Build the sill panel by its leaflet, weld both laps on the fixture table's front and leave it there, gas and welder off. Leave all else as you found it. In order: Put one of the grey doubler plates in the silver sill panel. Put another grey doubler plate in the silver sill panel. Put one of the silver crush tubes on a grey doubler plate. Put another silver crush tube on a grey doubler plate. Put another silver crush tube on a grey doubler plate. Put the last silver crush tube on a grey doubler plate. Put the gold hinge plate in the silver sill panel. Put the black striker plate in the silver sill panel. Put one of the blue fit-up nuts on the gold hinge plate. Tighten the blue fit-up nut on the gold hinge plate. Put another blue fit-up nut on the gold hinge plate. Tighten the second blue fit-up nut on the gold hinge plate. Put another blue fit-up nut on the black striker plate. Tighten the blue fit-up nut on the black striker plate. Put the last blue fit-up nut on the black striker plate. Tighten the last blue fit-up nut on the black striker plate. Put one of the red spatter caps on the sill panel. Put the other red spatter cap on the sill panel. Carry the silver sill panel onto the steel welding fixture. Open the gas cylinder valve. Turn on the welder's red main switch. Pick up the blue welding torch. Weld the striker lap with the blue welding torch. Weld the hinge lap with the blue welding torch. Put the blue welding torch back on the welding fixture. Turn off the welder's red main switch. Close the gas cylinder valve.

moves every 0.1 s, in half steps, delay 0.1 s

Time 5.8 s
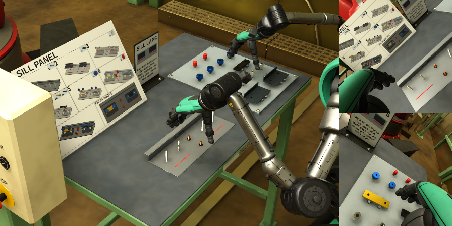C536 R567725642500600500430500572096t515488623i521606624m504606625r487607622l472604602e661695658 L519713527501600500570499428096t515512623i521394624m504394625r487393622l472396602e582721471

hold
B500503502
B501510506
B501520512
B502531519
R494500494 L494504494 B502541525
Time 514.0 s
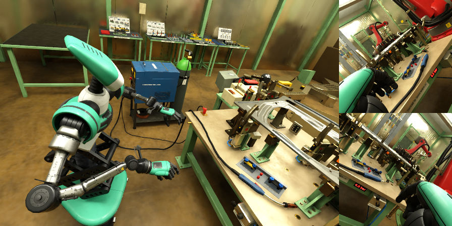C534 R524682393549587507586450512050t515502624i515591625m506543575r490540566l478539560e411670345 L532683498548587487417550524070t515496624i521411626m504411625r487410621l473410609e442676576

B441529481
B445527482
B449525483
B453523484
B458521486
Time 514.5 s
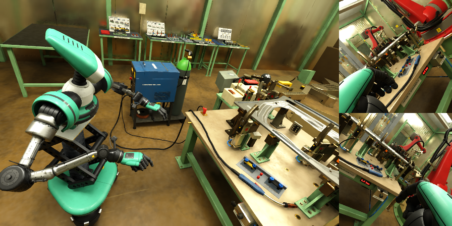C534 R492682401550587504586450507050t515502624i515591625m506543575r490540566l478539560e375670361 L507683506547587483418550529070t515496624i521411626m504411625r487410621l473410609e422676590

B463518487
B468516489
B472513491
B478511493
B484507495
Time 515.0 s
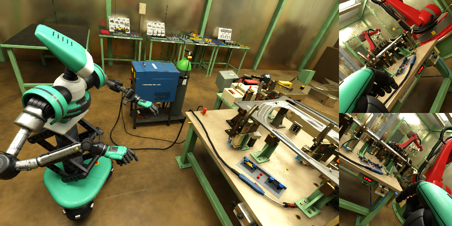C534 R474682407550587502587450503050t515502624i515591625m506543575r490540566l478539560e353670372 L492683511546587482420550532070t515496624i521411626m504411625r487410621l473410609e410676599

B490505497
hold
B497502499
B495503498
B491506497
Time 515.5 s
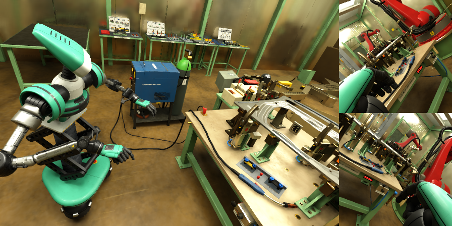C534 R470683409550587502587450502050t515502624i515591625m506543575r490540566l478539560e347670376 L489683512546587481420550533070t515496624i521411626m504411625r487410621l473410609e407676602

B488508496
B483511495
B480513493
B476516492
B473518491
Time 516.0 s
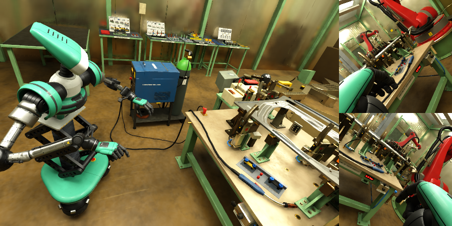C534 R461683413550587501587450501050t515502624i515591625m506543575r490540566l478539560e339670381 L482683516546587480421550535070t515496624i521411626m504411625r487410621l473410609e402676607

B468521490
B465522489
B462525487
B459527486
B456529486
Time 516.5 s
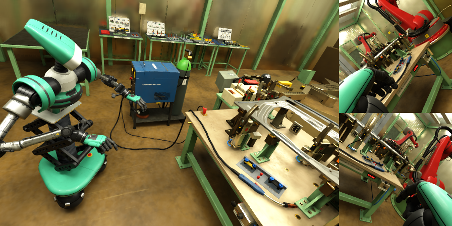C534 R443683423550587499587450497050t515502624i515591625m506543575r490540566l478539560e322670395 L468683525545587479422550538070t515496624i521411626m504411625r487410621l473410609e393676618

B454531485
B452533484
B449534483
B446535483
B445537482
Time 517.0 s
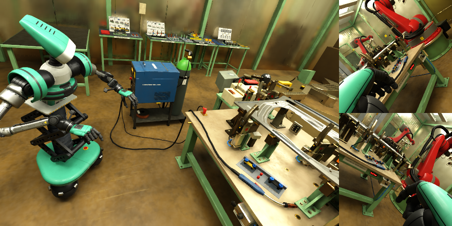C534 R419683439550587496586450493050t515502624i515591625m506543575r490540566l478539560e296670417 L450683540544587476424550542070t515496624i521411626m504411625r487410621l473410609e379676636

B443538482
B442538481
B441539480
B440540480
B439541480
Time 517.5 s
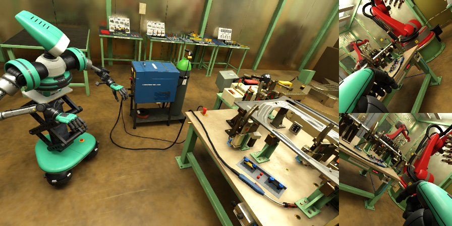C534 R390683459549587493586450487050t515502624i515591625m506543575r490540566l478539560e267670445 L428683557542587473427550547070t515496624i521411626m504411625r487410621l473410609e364676658

B439541480
B439541480
B439541480
B439541480
B440540481
